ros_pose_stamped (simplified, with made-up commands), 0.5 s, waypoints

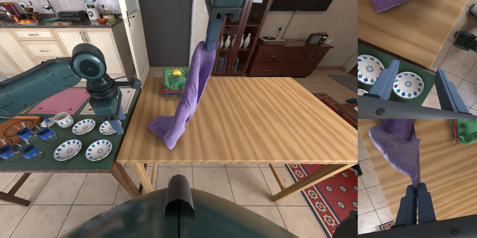R 466 -76 1180, 28 1 -96, 96 2 28, 5. L 414 196 953, 5 0 -100, -98 -18 -5, 54. Base. Head 0 45. Camera 111 0 1277, 71 0 -71, 0 -100 0
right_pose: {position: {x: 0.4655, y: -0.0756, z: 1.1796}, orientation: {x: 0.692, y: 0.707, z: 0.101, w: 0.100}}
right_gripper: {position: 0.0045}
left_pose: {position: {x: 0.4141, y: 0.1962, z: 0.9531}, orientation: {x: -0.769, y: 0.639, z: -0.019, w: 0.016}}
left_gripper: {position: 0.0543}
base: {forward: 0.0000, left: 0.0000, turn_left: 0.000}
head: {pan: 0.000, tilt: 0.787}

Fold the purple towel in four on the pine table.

right_pose: {position: {x: 0.4656, y: -0.0758, z: 1.1882}, orientation: {x: 0.692, y: 0.708, z: 0.102, w: 0.100}}
right_gripper: {position: 0.0000}
left_pose: {position: {x: 0.4140, y: 0.1963, z: 0.9613}, orientation: {x: -0.769, y: 0.639, z: -0.019, w: 0.016}}
base: {forward: 0.0001, left: 0.0000, turn_left: 0.000}
